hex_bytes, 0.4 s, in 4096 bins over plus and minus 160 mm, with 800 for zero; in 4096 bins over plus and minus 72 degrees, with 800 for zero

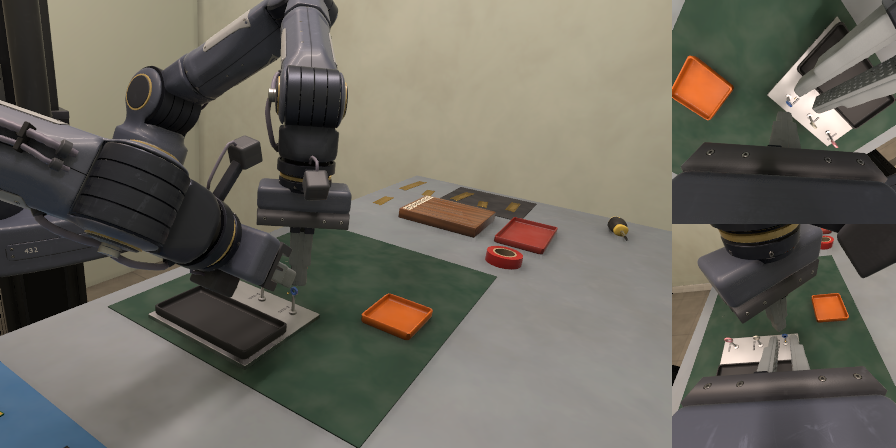R -48 247 501, 44 59 68, 84 0 -54, 16. L -25 272 554, 0 100 -1, -100 0 -9, 0. Camera 1125, 3 34 94, 100 -9 0

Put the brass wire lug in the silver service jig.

7A5818903800800800D9B8298127FC800800800FFF
